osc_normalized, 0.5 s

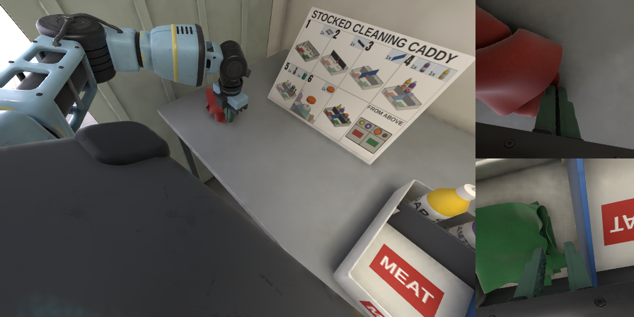R 387 -339 897, -1 0 -100, 15 99 0, 24. L 535 387 833, 2 11 -99, -13 -99 -11, 2. Base. Head 40 54. Camera 177 46 1279, 44 38 -81, 65 -76 0

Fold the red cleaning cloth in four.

[0.003, 0.003, 0.195, 0.000, 0.000, -0.007, 0.56, -0.003, -0.018, 0.154, -0.037, -0.015, 0.019, 1.00, 0.000, 0.000, 0.000, 0.000, 0.000]
